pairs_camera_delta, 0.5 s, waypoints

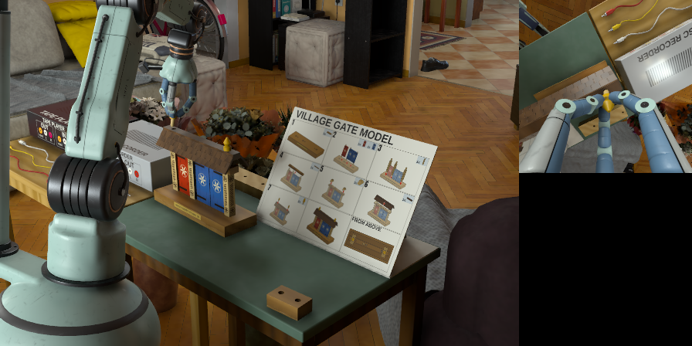R -218 -158 1858, -16 88 44, 22 -41 89, 9, tips 0 -11 145, 14 6 147, -11 4 146. Base. Camera 812, -1 -92 -38

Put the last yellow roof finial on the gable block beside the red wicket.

position x=-2 y=+3 z=+4 rotation rx=-1.1 ry=+3.5 rz=-8.6 grip=-9 thumb thumb_x=+0 thumb_y=+3 thumb_z=-1 index index_x=-10 index_y=-4 index_z=-5 middle middle_x=+9 middle_y=+0 middle_z=-3
